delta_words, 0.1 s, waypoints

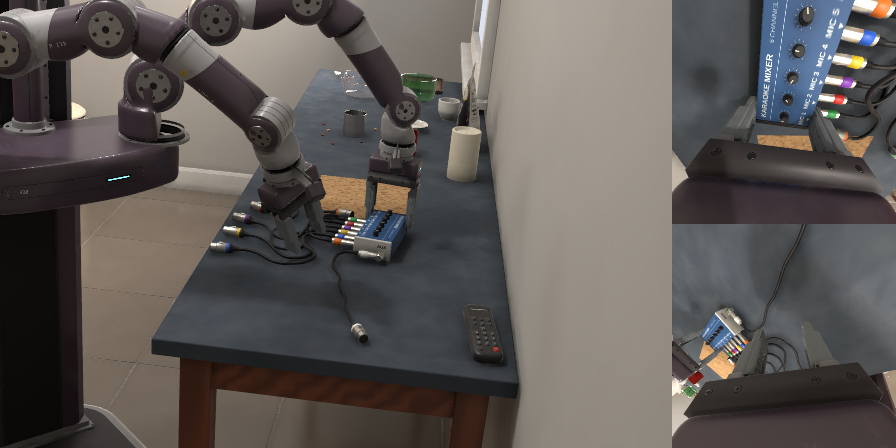R -6 604 1502, 29 91 28, -64 41 -65, 50. L 156 666 1781, -1 100 0, -96 -1 27, 70. Camera 701, 3 36 93, 100 -8 0

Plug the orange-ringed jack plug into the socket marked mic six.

R left 1 up 3 near 14 tipaway 0 L left 7 away 37 ccw 8 close 10
